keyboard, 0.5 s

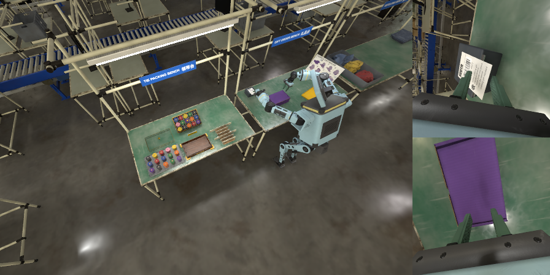R 966 1575 1664, -17 98 -10, -44 1 90, 40. L 593 1666 1705, -22 64 74, 27 77 -58, 40. Base. Camera 2548, -3 85 52, 100 4 0

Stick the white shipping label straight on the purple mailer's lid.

R> r1 w2 L> f1 w1
